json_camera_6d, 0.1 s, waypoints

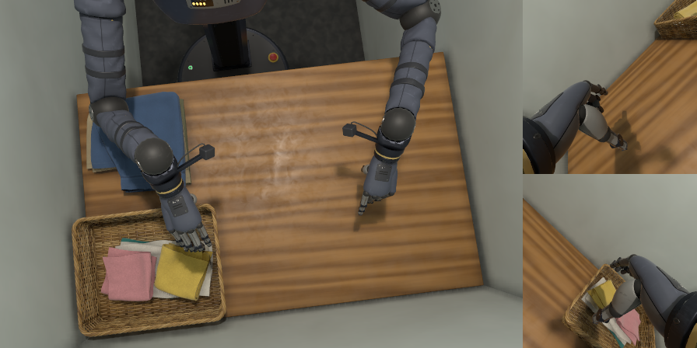R -149 112 902, 7 31 95, 34 89 -31, 96, tips 15 -12 123, 21 106 124, 4 106 125, -13 107 122, -27 103 103. L 267 44 996, -3 30 95, 15 -94 30, 72, tips 15 13 123, 16 -105 124, 6 -43 74, -10 -40 66, -21 -39 59. Base. Camera 1169, 0 -10 -100
{"right": {"position": [-0.149, 0.112, 0.902], "rotation": [0.938, -0.343, 0.041, 0.339, 0.887, -0.313], "gripper": 0.096, "thumb": [0.015, -0.012, 0.123], "index": [0.021, 0.106, 0.124], "middle": [0.004, 0.106, 0.125], "ring": [-0.013, 0.107, 0.122], "little": [-0.027, 0.103, 0.103]}, "left": {"position": [0.267, 0.044, 0.996], "rotation": [-0.988, -0.152, 0.015, 0.149, -0.943, 0.297], "gripper": 0.072, "thumb": [0.015, 0.013, 0.123], "index": [0.016, -0.105, 0.124], "middle": [0.006, -0.043, 0.074], "ring": [-0.010, -0.040, 0.066], "little": [-0.021, -0.039, 0.059]}, "base": [0.000, 0.000, 0.000]}

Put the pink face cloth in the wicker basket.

{"right": {"position": [-0.095, 0.083, 0.906], "rotation": [0.910, -0.412, 0.042, 0.403, 0.857, -0.322], "gripper": 0.096, "thumb": [0.016, -0.012, 0.123], "index": [0.021, 0.106, 0.124], "middle": [0.004, 0.106, 0.125], "ring": [-0.013, 0.107, 0.122], "little": [-0.028, 0.104, 0.102]}, "left": {"position": [0.267, 0.044, 0.996], "rotation": [-0.989, -0.149, 0.013, 0.146, -0.944, 0.297], "gripper": 0.072, "thumb": [0.015, 0.013, 0.123], "index": [0.016, -0.106, 0.124], "middle": [0.006, -0.043, 0.074], "ring": [-0.010, -0.040, 0.065], "little": [-0.021, -0.039, 0.058]}, "base": [0.000, 0.000, 0.000]}
